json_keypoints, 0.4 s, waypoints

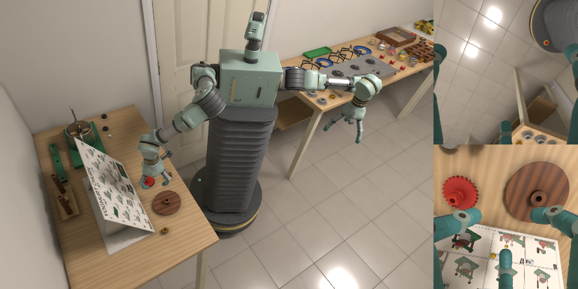R 434 -402 118, 0 0 -100, 97 24 0, 65, tips 0 -40 142, 35 20 142, -36 20 142. L 241 442 285, 1 0 -100, 0 -100 0, 142, tips 0 82 147, 71 -41 147, -71 -41 147. Base. Camera 1122 -224 1113, -68 7 -73, 3 100 7
{"right": {"points": [434.8, -401.1, 237.6, 393.3, -411.9, 117.7, 475.6, -391.3, 117.4], "thumb": [0.0, -40.0, 142.1], "index": [34.9, 20.1, 142.4], "middle": [-35.5, 20.4, 142.0]}, "left": {"points": [240.7, 442.5, 405.5, 241.6, 361.1, 285.7, 241.1, 523.2, 285.3], "thumb": [0.0, 82.0, 146.6], "index": [71.1, -41.1, 146.5], "middle": [-71.1, -41.1, 146.5]}, "base": [0.0, 0.0, 0.000]}

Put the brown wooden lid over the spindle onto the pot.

{"right": {"points": [473.9, -348.6, 215.6, 433.0, -360.9, 95.6, 514.7, -336.3, 95.5], "thumb": [0.0, -40.6, 142.4], "index": [35.2, 20.0, 142.5], "middle": [-35.2, 20.3, 141.9]}, "left": {"points": [241.1, 441.5, 405.9, 241.3, 360.3, 286.0, 240.7, 522.4, 285.9]}, "base": [0.1, 0.0, 0.001]}
